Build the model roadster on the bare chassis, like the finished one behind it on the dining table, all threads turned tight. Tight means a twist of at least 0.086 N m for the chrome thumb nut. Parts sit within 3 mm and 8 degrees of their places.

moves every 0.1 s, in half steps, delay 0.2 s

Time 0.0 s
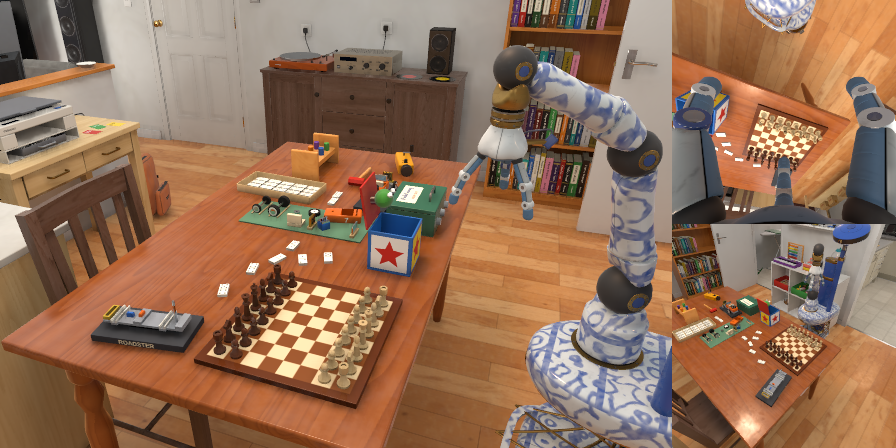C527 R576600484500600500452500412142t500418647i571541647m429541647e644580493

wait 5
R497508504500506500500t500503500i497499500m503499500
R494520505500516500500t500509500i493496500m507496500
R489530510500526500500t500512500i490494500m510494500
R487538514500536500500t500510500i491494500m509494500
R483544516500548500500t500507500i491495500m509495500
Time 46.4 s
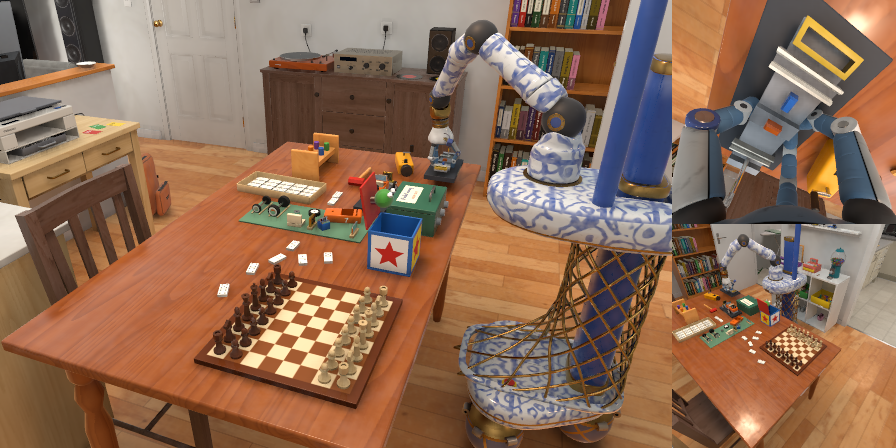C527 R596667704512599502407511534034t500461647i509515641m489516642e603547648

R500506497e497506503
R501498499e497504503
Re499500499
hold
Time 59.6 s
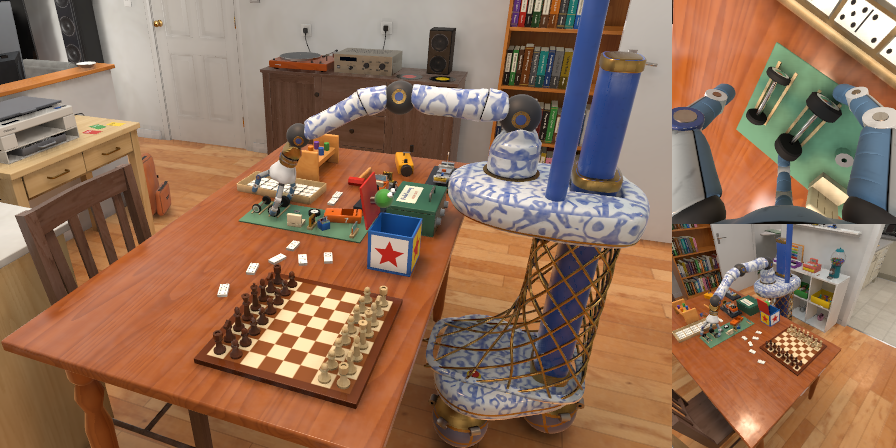C527 R445672642462591515585541468118t500433647i558534646m442533647e544585625

Rt500510500i493495500m507496500
Rt500512500i489494500m510494500
Rt500505500i491495501m509495501
Rt500513500i480489500m520489500
Rt500523498i467482495m534482495
Rt500524497i463481493m537481493
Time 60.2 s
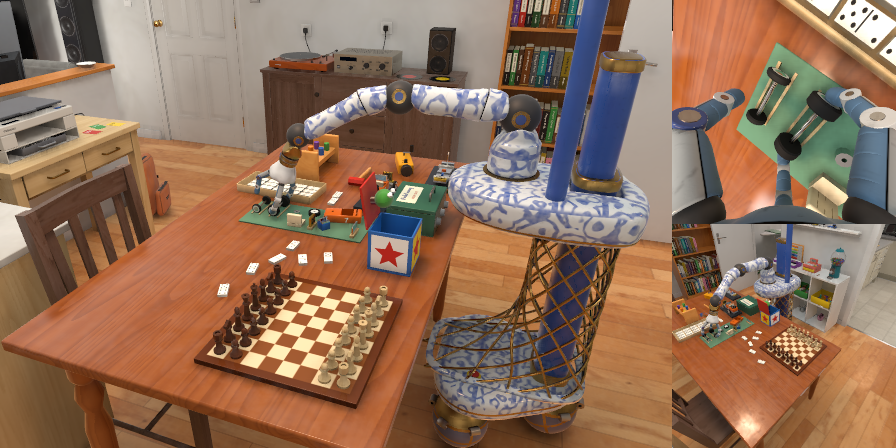C527 R445672642462591515585541468100t500443647i551528647m448528647e544585625

Rt500514498
Rt500482501i498510499m502510499
Ri499514499m501514499
Ri499514499m502514499
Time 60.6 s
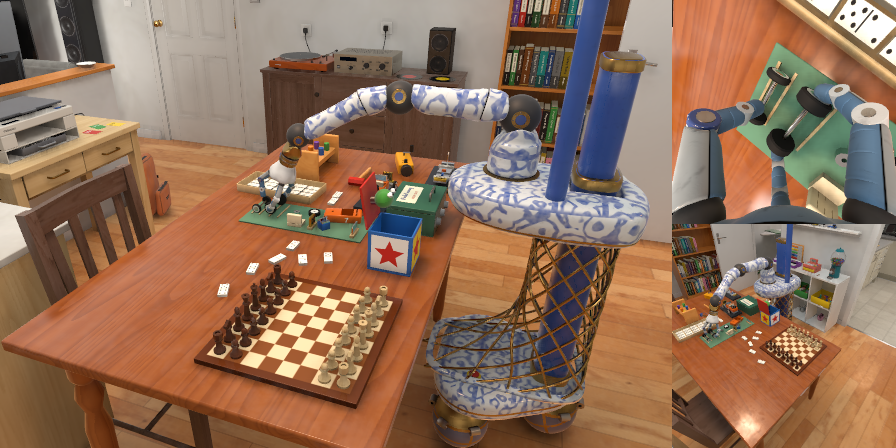C527 R445672642462591515585541468074t500467645i548516647m452516647e544585625

Ri497507499
R500498500i496503500m505503500
R501488501i494500500m505500500
R501476501i493498501m506498500
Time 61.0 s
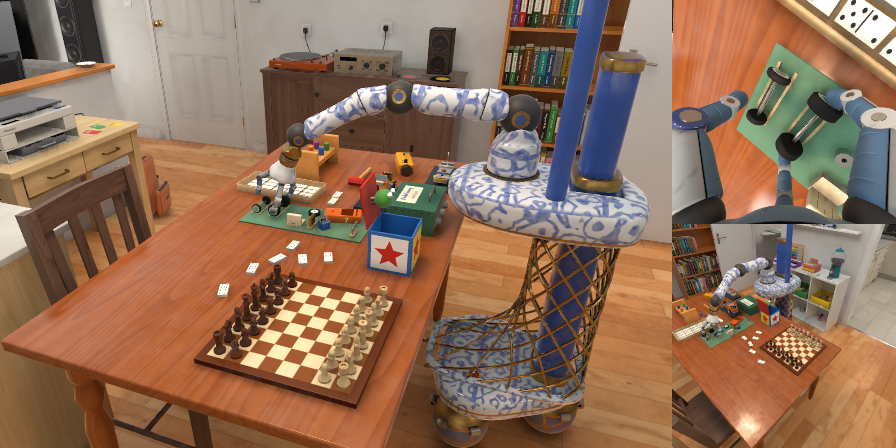C527 R445672642462591515585541468100t500446646i551532646m449532646e544585625

R501458499499502499500i492497501m507497500
R501438499499504499500i492496501m508496500
R507416504500510497500i491496500
R522404511500516497500i491496500m509496500
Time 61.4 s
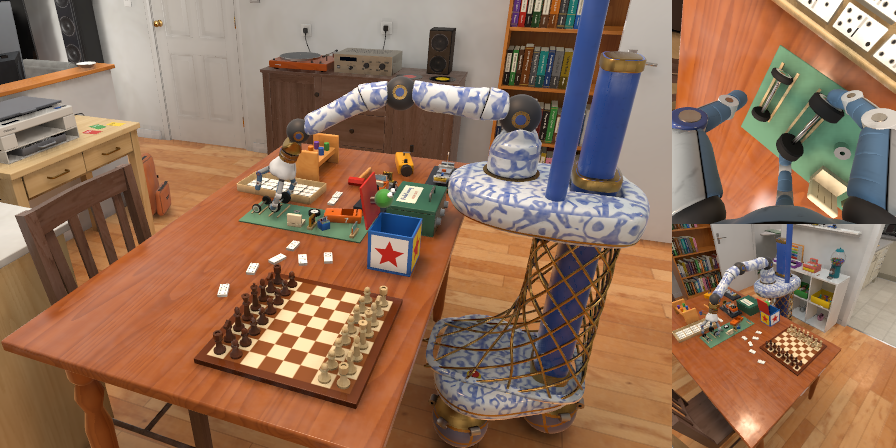C527 R445665642462591515585540467100t500446646i551531646m449531646e545578626

R554426526498520496500i490496500m510496501
R588456543498522496500i490496501m511496501
R605480553498524496500i489496501m511496501
R610492557497526495500m512496500
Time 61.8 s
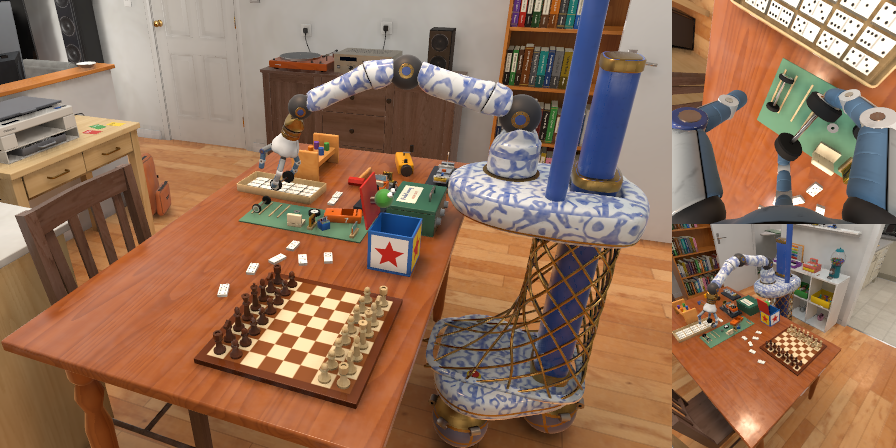C527 R451649645466592518582539458098t500446646i550529646m449529646e549564627

R610500557497528495500i488497500
R611502556497528495500i487497500m513497500
R610500554495528493500
R610500557495530493500i486497499m514497500
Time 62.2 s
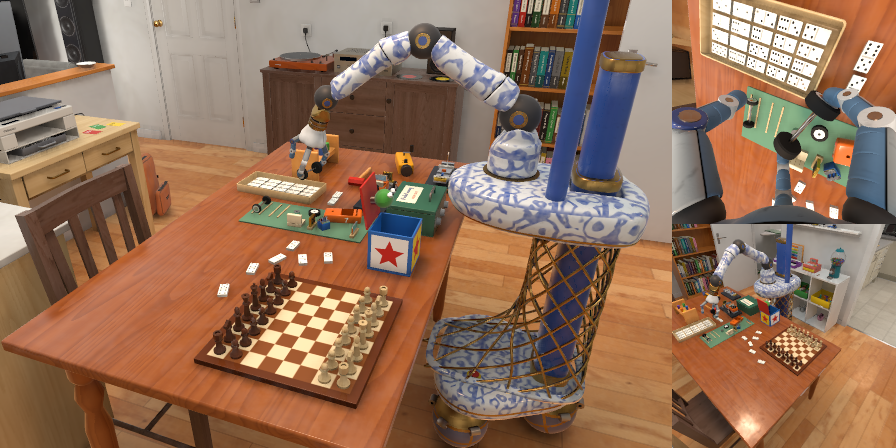C527 R477647659472593524571537440096t500446646i550527647m450527646e563542631

R610502557497532495500
R608500556496532496500i485497499m514498500
R610500557494532495500m515498500
R610500557494532495500i485498499
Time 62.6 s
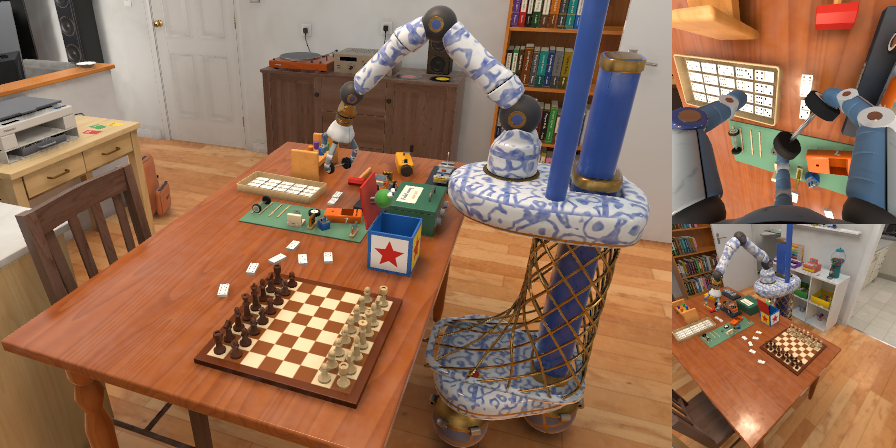C527 R502646671480594526556533424096t500446646i550527647m450527647e573533633

R607500557496532496500m516497499
R607500557496534496500i484498499m517497499
R610500557496532496500
R610500557496532496500m518498499e536486516
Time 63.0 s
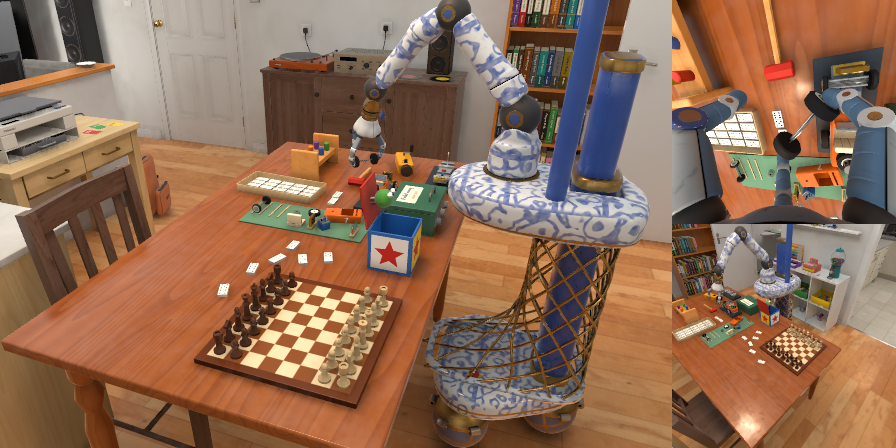C527 R526647683489596526536529411096t500446646i549527647m450527647e582527638

R607498557494532498500i483498499e535490518
R605498556494530498500m519498499e540492525
R607500557496530499500m519497499
R607500557496530499500i482498499
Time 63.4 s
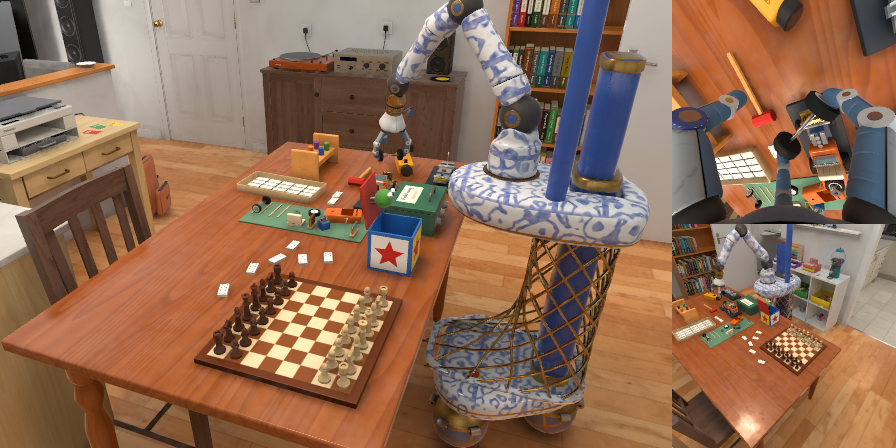C527 R551647696496597524514524404095t500446646i549527647m450528647e591524642

R608500556496528499500
R608498556496526499500m520497498
R610498557496526499500i481498498
R607502557496526499500m521497498
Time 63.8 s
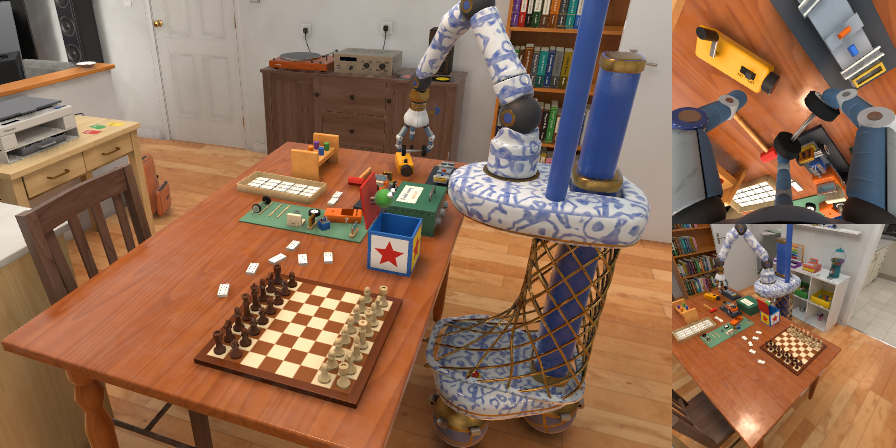C527 R575647708501598521493521402095t500446646i549527647m451528647e602524649

R604512555499522499500i480498498
R595524550499520499500
R562546533497516500500i479498498m521497498
R528562514497512500500
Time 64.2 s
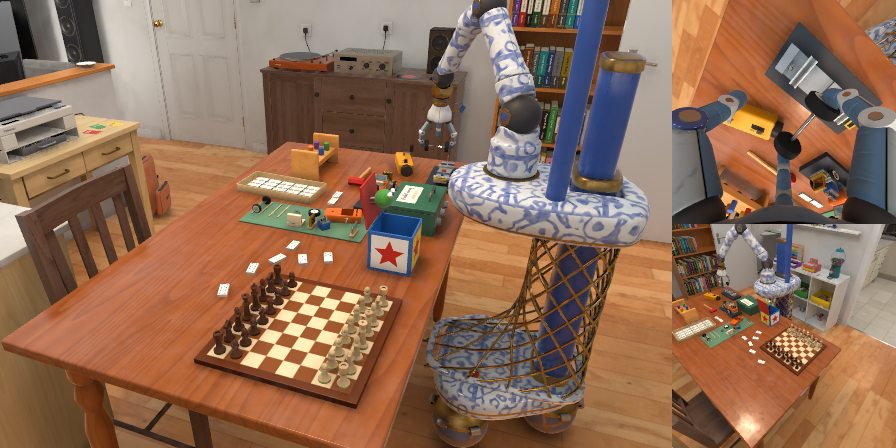C527 R599649720505598517475518405095t500446646i549527646m451528646e611527658

R507554504500508500500m522497498
R500536500i478498498
R499520499
R499510499m523496498
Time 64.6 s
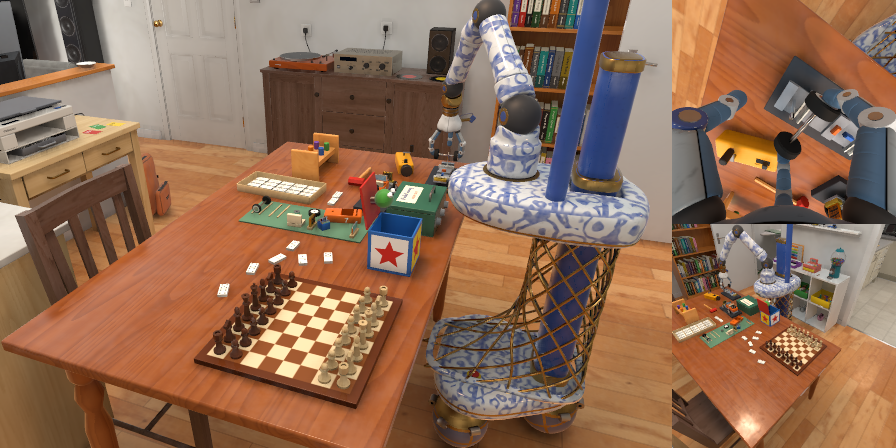C527 R605659723506599515467516407095t500446646i549528646m451528646e611533664

Ri478497498
Ri477497498
hold
Rm524496498
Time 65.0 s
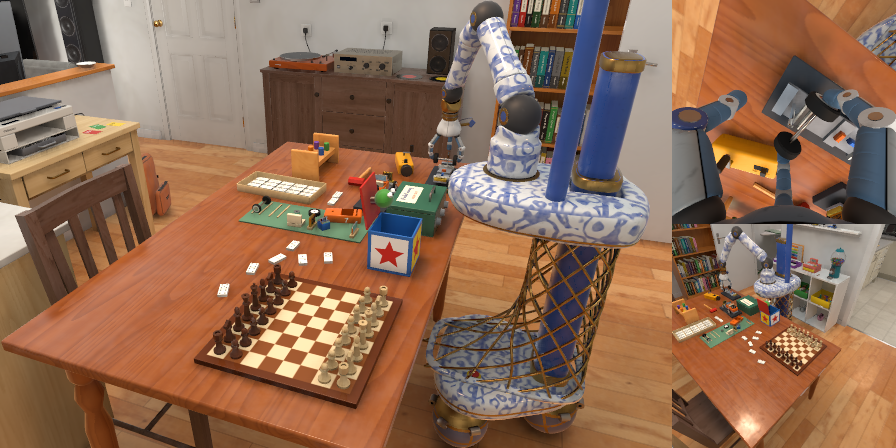C527 R605662723506599516467517407095t500446646i549528646m451527646e610535666

hold
R504500498i476497498
R510502498500500503500i476496498m525496498
R511502496502500504500
R507502498i475496498
R503502500m525496497
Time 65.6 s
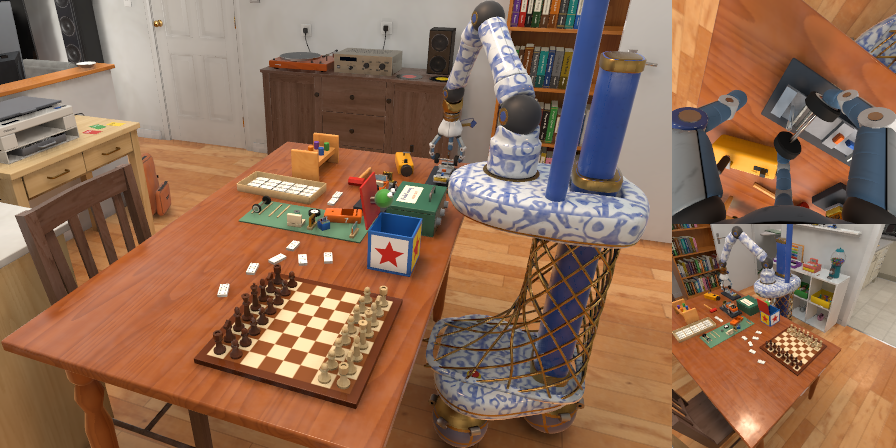C527 R606663723504599516467517407095t500446646i549528646m452527647e612535666

R500506500
R500508500m526496497
R500510500i474496498
R500510500
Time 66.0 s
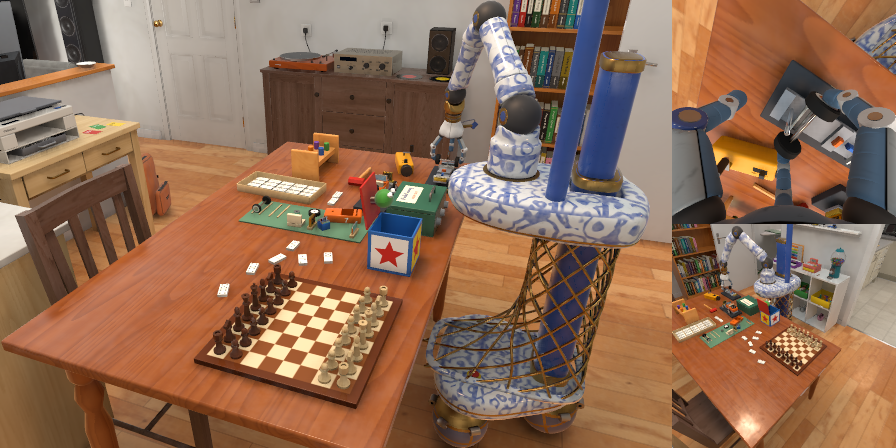C527 R607664723504599516467517407095t500446646i549528646m452527647e612535667

R500510500i474495497
R501512499i474495497
R501512499m527496497
R501510499i473495497
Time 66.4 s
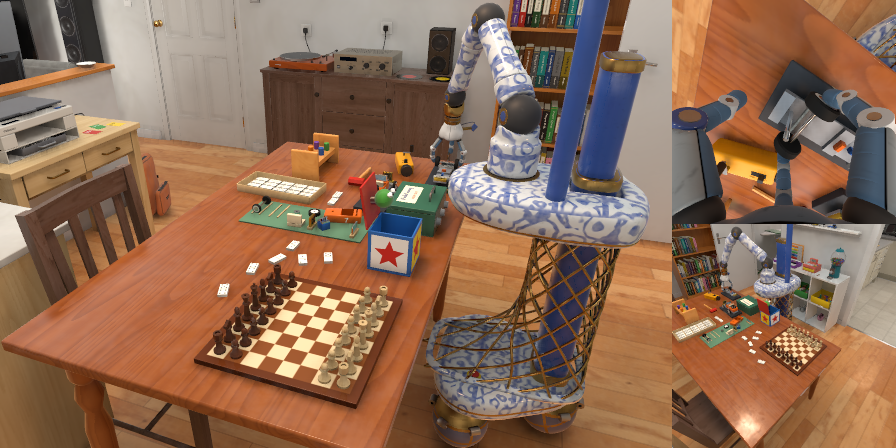C527 R606666723504599516467517407095t500446646i548528647m451527647e612536667

R500498500
R500492500
Rm528496496
Rm529496496
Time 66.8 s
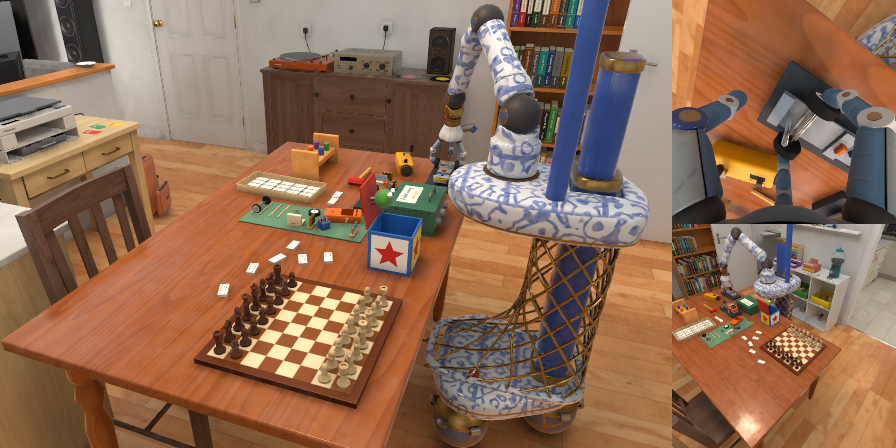C527 R607667722504599516467517407095t500446646i549527647m451528647e612537668

Ri471495496
hold
Ri469496496m531495496
hold
R499500501500502497500i468496495m532495495
R499504501
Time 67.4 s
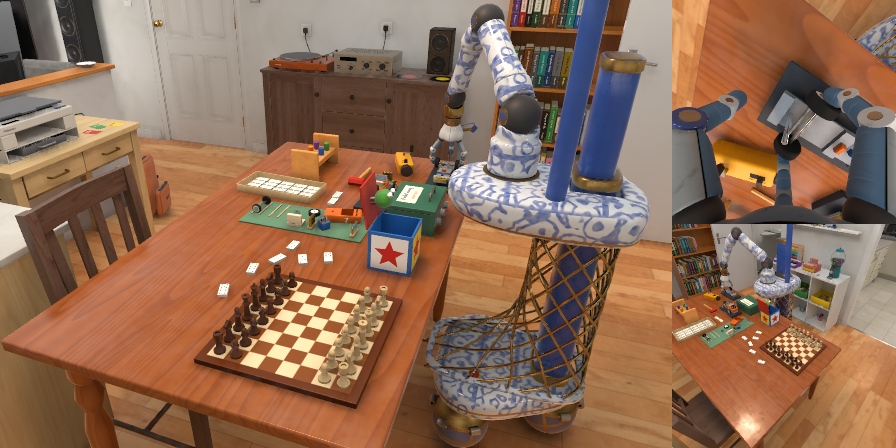C527 R607667723504599516467517407097t500446646i550527647m450528646e612537668

R499508499499500499500i467495495m533495495
R500510500i466495495
R500512500
R500512500i465495494m534494494
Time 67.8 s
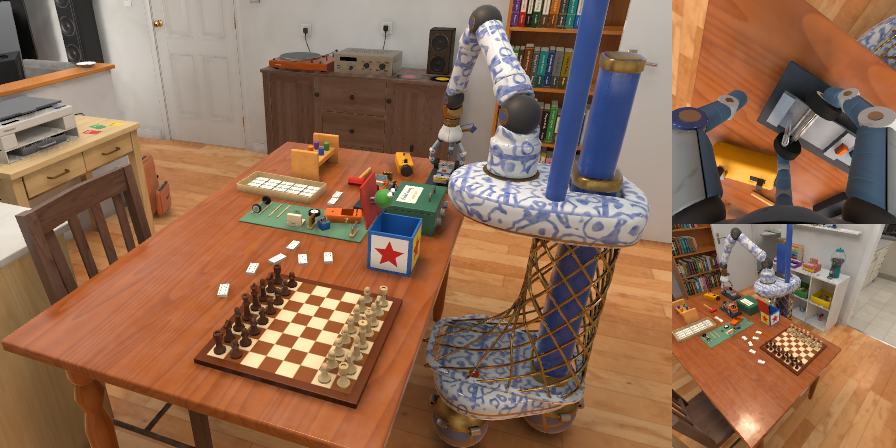C527 R606668723506599516466517407097t500446646i551528647m450528646e610538668

R500510500m535494494
R500506500i464495494
Ri464495494
Ri463495494m536494494
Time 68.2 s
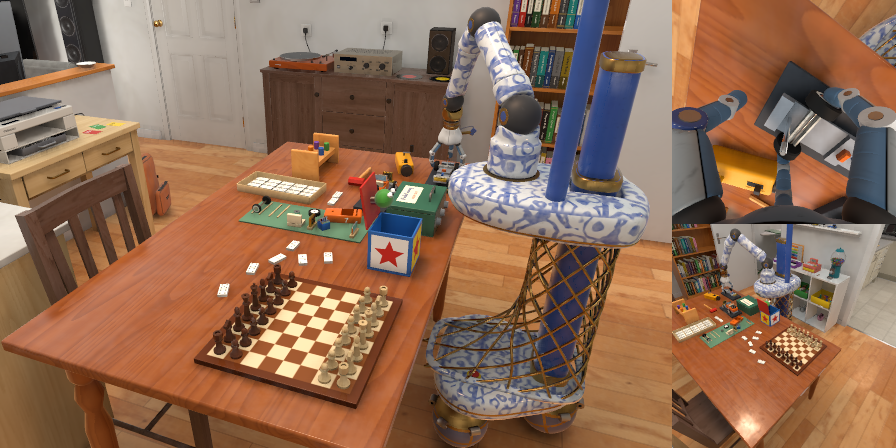C527 R606670723506599516467517407097t500446646i550527646m450528646e610540670

hold
Ri462495493m537493493
hold
Ri461495493m538493493
hold
Ri460495492m539493492
hold
Ri459495492m540493492
hold
Ri458495492m541493492
hold
Ri457495491
R500500500500500500500m542493491
Ri456495491
hold
Ri455495491m543493491
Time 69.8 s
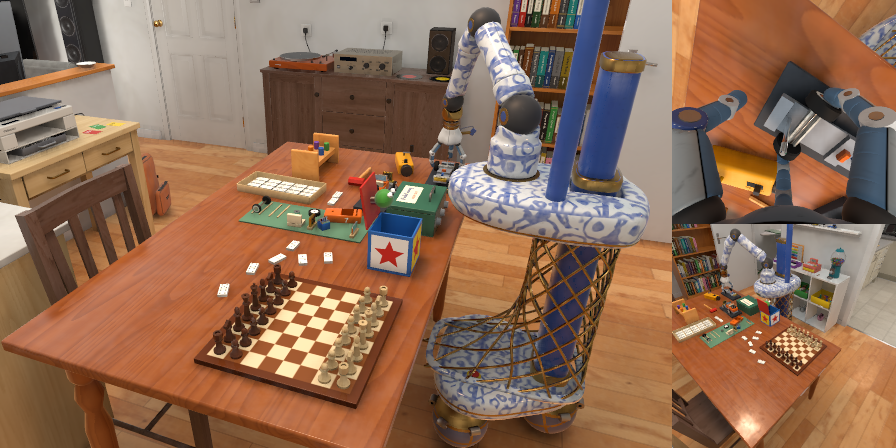C527 R606670723506599515467516407096t500446646i550528646m450528646e610540670

hold
Rt500492500i460499494m538497494
Rt500489500i463501496m535499496
Ri464502497m534500497
Ri465502497m533500498
Ri467502497m532500498
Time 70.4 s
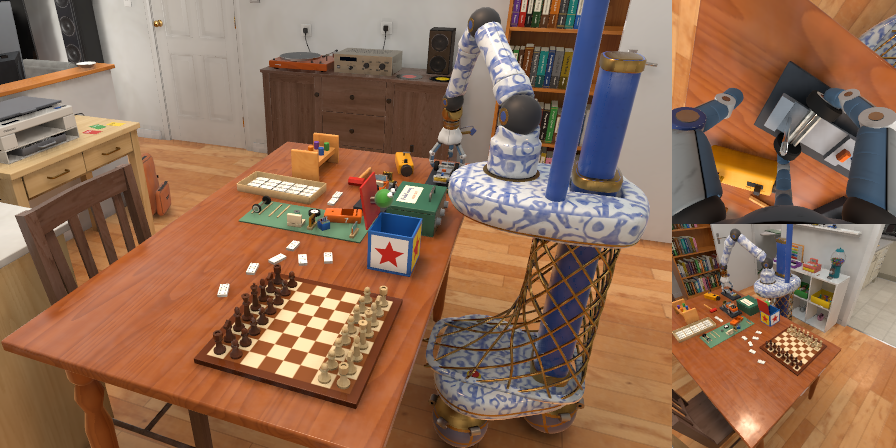C527 R607670723506599515467516407103t500437647i550529647m450529647e610540670

Ri468502497m531500498
Ri470502498m530500498
Ri471502498m529500498
Ri472502498m528500498
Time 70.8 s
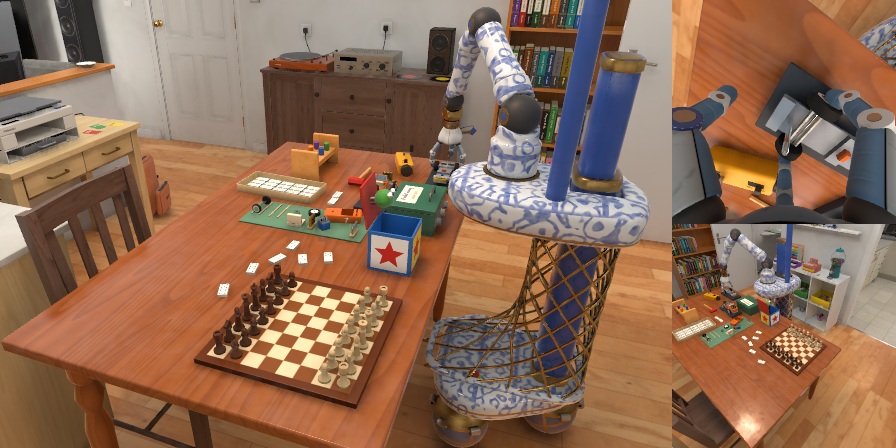C527 R607670723506599515467516407106t500435646i550531647m449531647e610539670

Ri473502498m526500498
Ri475503499m525500499
Ri476503499m524500499
Ri477503499m523501499
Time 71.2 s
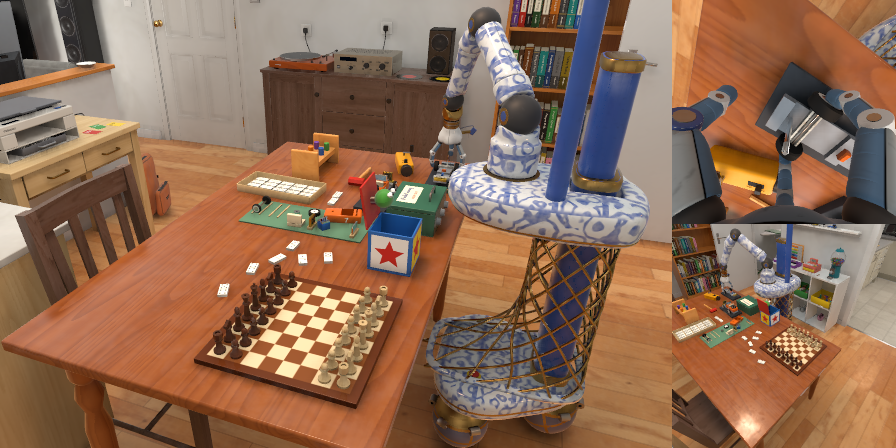C527 R607670723506599515467516407107t500435646i550531647m449532647e610539670

Ri478503499m522501499
Ri479503499m521501499
Ri481503499m519501499
Ri482503500m518501500
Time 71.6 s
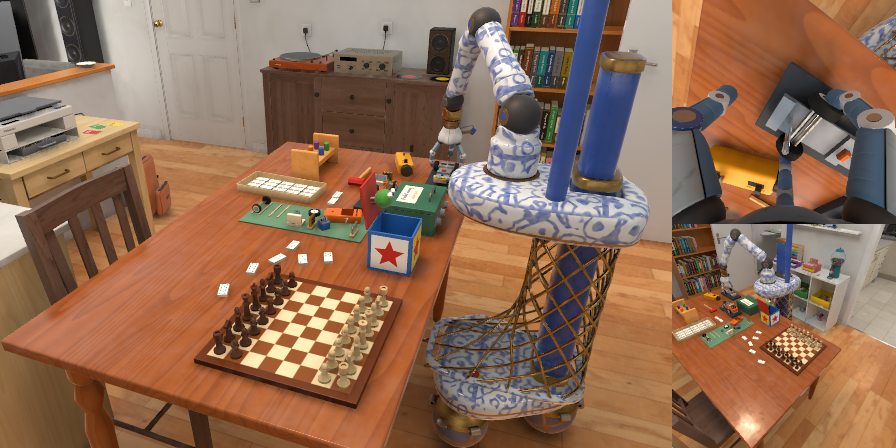C527 R607670723506599515467516407107t500435646i550532648m449532647e610539670

Ri484503500m516500500
Ri485503500m515500500
Ri487503500m513500500
Ri488503500m512500500
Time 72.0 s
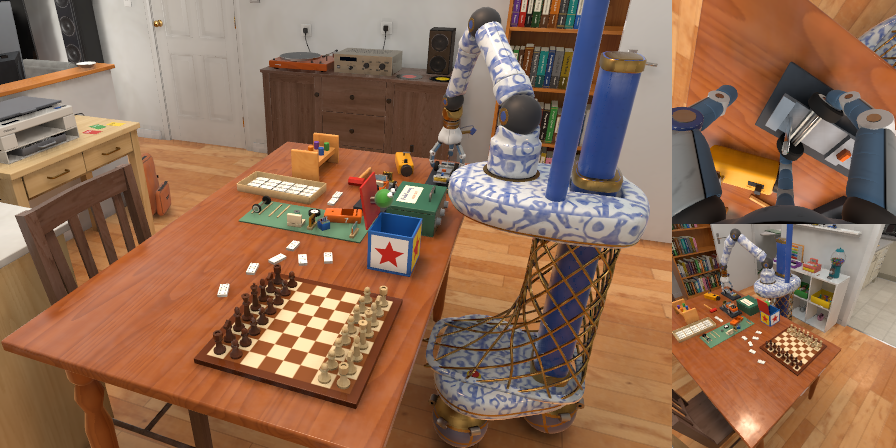C527 R607670723506599515467516407107t500435646i550533648m450533647e610539670

Ri490503500m511501500
Ri491503500m509501500
Ri492503500m508500500
Ri493503500m507500500
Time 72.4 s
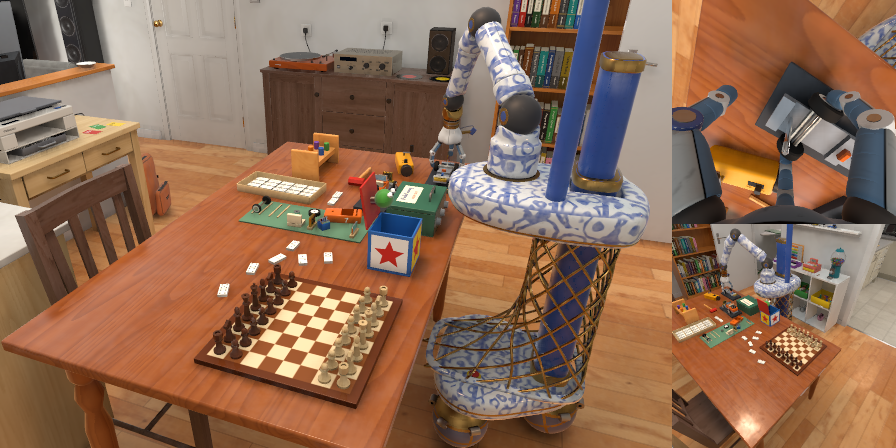C527 R607670723506599515467516407107t500435646i550533647m450533647e610539670

Ri494503500m506500500
Ri496502500m505500501
Ri497502500m504500501
Ri497502500m503501501
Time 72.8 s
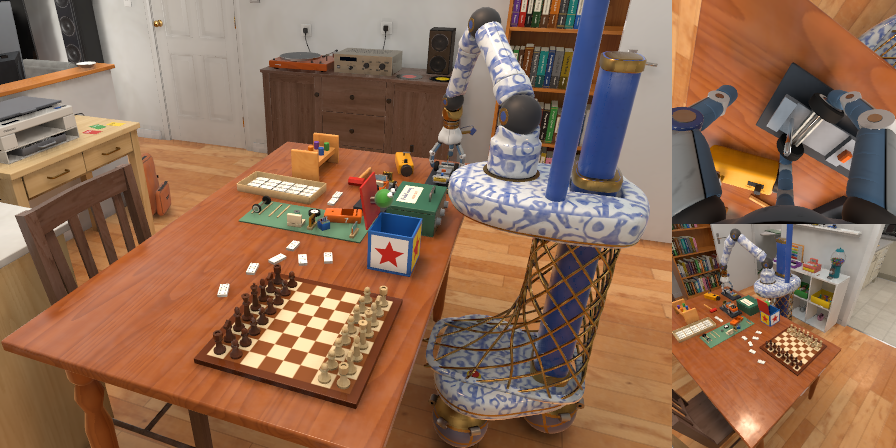C527 R606670723506599515467516407108t500435646i551533647m449533647e610540670

Ri498502500m502500500
Ri499501500m501500500
Ri500501500m500500499
Ri501501500m499500500
Ri501500500m498500500
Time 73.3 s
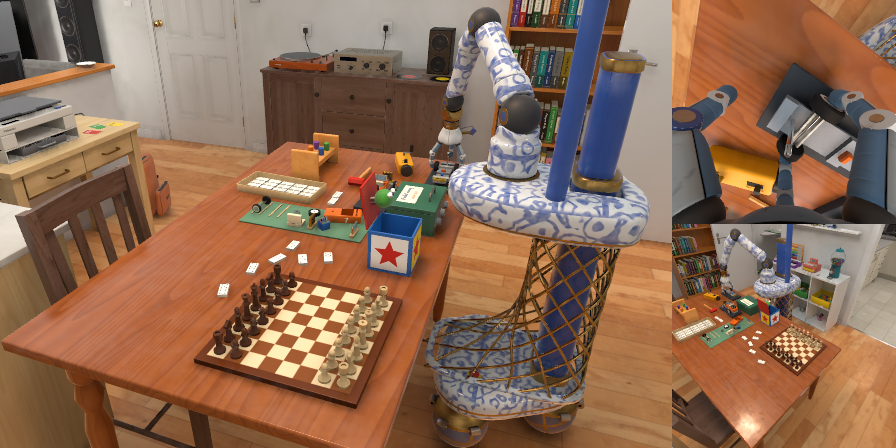C527 R606670723506599515467516407110t500435646i552535647m448533647e610540670

Ri502500500m498500500
Ri503498500m497500500
R500494500
R500486500i503499499
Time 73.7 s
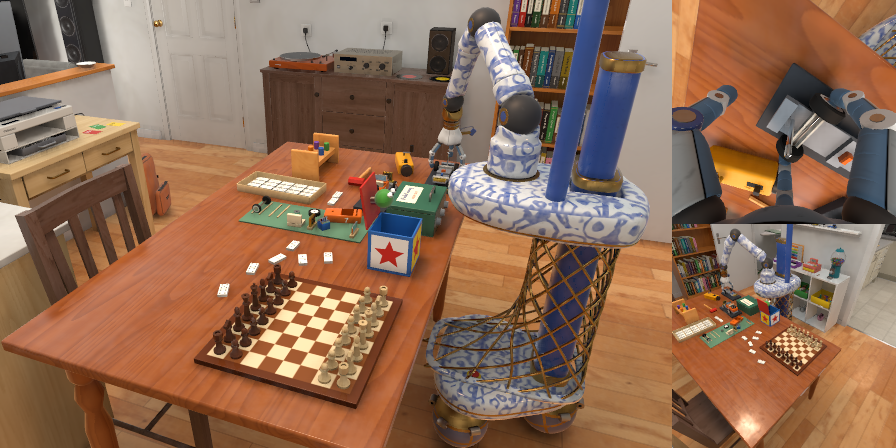C527 R606670723506599515467516407112t500435646i554534647m446533647e610540670

R500470500503498500500
R500448500503496500500
R485432492503492500500
R458428481504486498500
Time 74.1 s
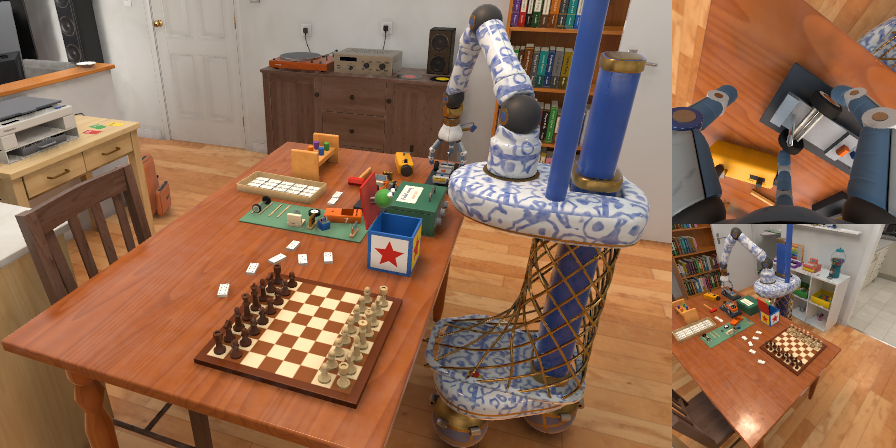C527 R606663723506598517468518407114t500435646i557533646m444533647e611535666

R427444468505482497500
R402474456505480497500
R391494451507478498500
R388500449508474499500
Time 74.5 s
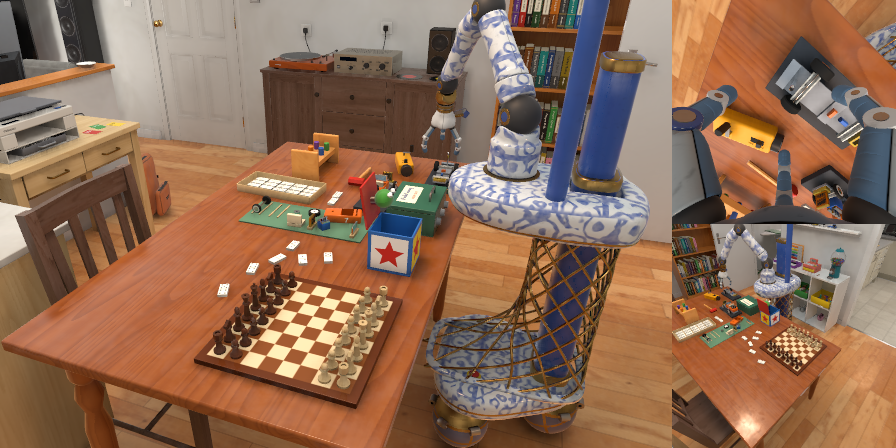C527 R591652716505597522481522404115t500435646i557533646m444533647e605527655

R386500447508472499500
R388500449508472499500
R388500449509472502500
R389500450510472504500
